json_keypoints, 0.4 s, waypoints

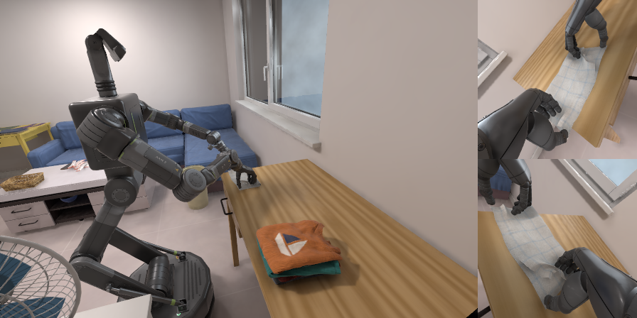R 521 55 778, 1 0 -100, 87 50 0, 58, tips 15 10 124, 21 83 125, 4 83 125, -13 84 122, -27 86 109. L 491 271 781, 0 0 -100, -86 50 0, 35, tips 15 -22 124, 21 -72 125, 4 -72 125, -12 -72 121, -27 -74 109. Base. Camera 288 -955 1362, 19 90 -39, 97 -23 -7
{"right": {"points": [520.3, 54.8, 898.3, 487.0, 35.0, 778.2, 554.9, 74.3, 778.5], "thumb": [14.8, 10.0, 124.2], "index": [20.7, 83.3, 125.5], "middle": [3.9, 83.4, 125.3], "ring": [-12.7, 84.1, 121.6], "little": [-27.5, 86.0, 109.1]}, "left": {"points": [491.4, 270.4, 901.0, 467.5, 284.7, 781.0, 515.4, 256.8, 781.0], "thumb": [15.1, -21.6, 124.2], "index": [21.2, -72.0, 125.2], "middle": [4.0, -72.1, 125.1], "ring": [-12.4, -72.4, 121.3], "little": [-27.2, -74.4, 109.4]}, "base": [0.0, 0.0, 0.000]}

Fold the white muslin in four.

{"right": {"points": [520.4, 55.1, 906.2, 497.4, 41.8, 786.0, 545.0, 68.8, 786.4], "thumb": [14.8, 20.1, 124.2], "index": [20.7, 74.2, 125.5], "middle": [3.9, 73.8, 125.3], "ring": [-12.7, 72.1, 121.6], "little": [-27.4, 73.9, 109.2]}, "left": {"points": [490.6, 272.9, 911.6, 462.1, 289.1, 791.4, 520.4, 255.2, 791.9], "thumb": [15.1, -15.6, 124.2], "index": [21.2, -78.0, 125.2], "middle": [4.1, -78.1, 125.1], "ring": [-12.4, -78.4, 121.3], "little": [-27.2, -80.4, 109.4]}, "base": [0.5, -0.3, 0.000]}
